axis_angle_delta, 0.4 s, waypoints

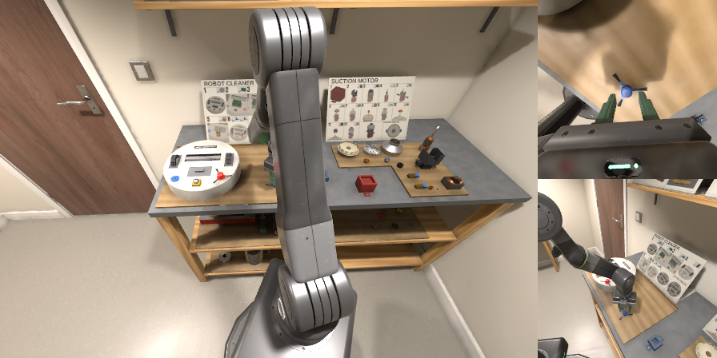R 462 230 58, 0 0 -100, 98 -22 0, 40. Base. Camera -95 32 683, 63 26 -73, 38 -92 0

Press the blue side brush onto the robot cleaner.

position: -0.1 0.0 -2.2; rotation: -0.69 0.39 0.61 0.4
base: 0.0 0.0 0.0
